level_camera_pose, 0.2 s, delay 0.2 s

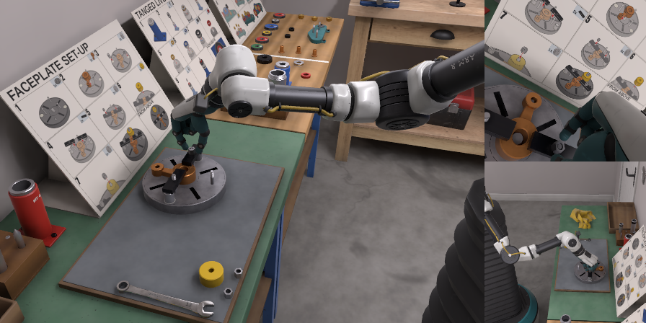R -110 544 810, 1 100 1, -90 1 45, 9, tips 14 30 124, 15 64 126, 7 44 67, -10 40 61, -22 40 55. Base. Camera 633, 0 58 81, 100 0 0
R473636452501600501410501545009t500500500i500500500m500500500r500500500l500500500 B500500500

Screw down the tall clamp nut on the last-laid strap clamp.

R472636452500600501405500531009m500498505r500500503l500500502
